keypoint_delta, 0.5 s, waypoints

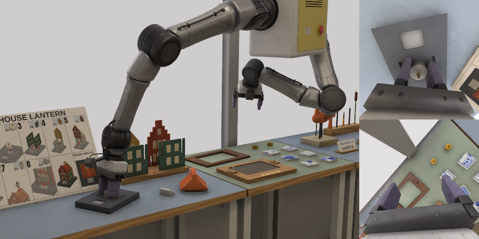R 281 368 2197, -7 88 47, 100 8 -1, 94. L -227 546 1597, -16 98 -14, -66 0 76, 35. Base. Camera 582, 0 19 98, 100 0 0

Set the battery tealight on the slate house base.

R500500500 L500500500492500510508500490 B500500500
